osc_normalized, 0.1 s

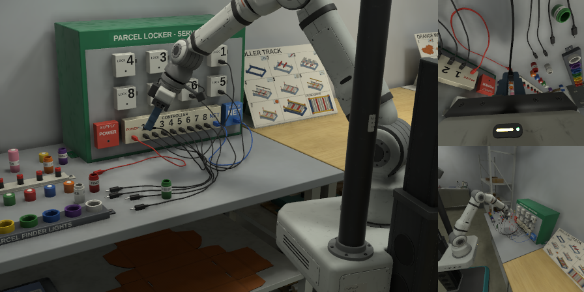R 541 426 160, 17 44 -88, -93 36 0, 11. Base. Camera -940 721 618, 90 -30 -33, -31 -95 2

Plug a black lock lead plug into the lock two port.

[0.040, -0.105, 0.098, -0.002, 0.005, -0.119, 1.00, 0.000, 0.000, 0.000]
